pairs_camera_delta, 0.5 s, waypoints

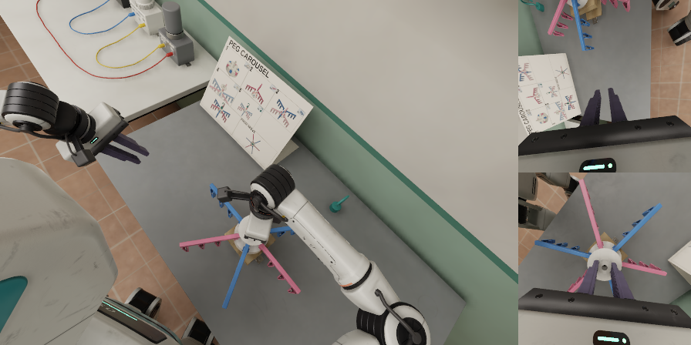R -12 147 664, -14 48 87, 23 -84 50, 29. L -309 -45 647, 21 23 95, -73 69 -1, 19. Base. Camera 832, 14 -48 -86

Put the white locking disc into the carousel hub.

R: position x=-1 y=+4 z=+6 rotation rx=+0.1 ry=-0.1 rz=+0.0 grip=-29 | L: position x=+0 y=+0 z=+0 | base forward=+0 left=+0 turn_left=+0.0
